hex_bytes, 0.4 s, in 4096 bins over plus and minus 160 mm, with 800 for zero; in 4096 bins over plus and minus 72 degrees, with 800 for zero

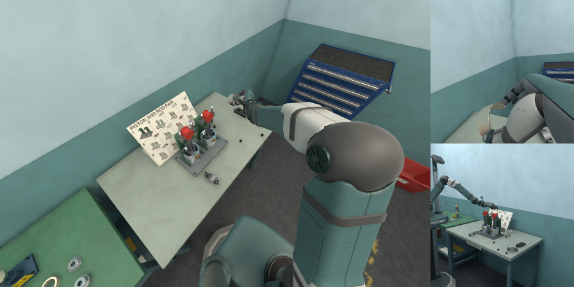R 103 470 607, -56 61 57, 58 -21 79, 33, tips 16 14 124, 15 79 125, 6 45 63. Base. Head 40 55. Camera 841, 0 82 57, 100 0 0

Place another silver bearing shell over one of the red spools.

800800800800800800D0F8008008008008008008008008005838007FF800800
